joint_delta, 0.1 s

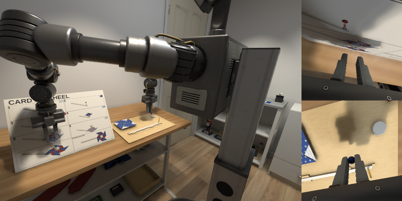R joints 98 7 -119 104 -61 1 13, 467 -76 91, 1 0 -100, -14 -99 0, 14. L joints 103 58 -127 87 -65 8 -69, 499 517 105, 0 0 -100, -13 -99 0, 20. Torso joints 786. Base. Camera -168 638 458, 63 -72 -29, -74 -67 5

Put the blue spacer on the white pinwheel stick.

R499519501617492448584493 L499500500500501499500500 B500500500
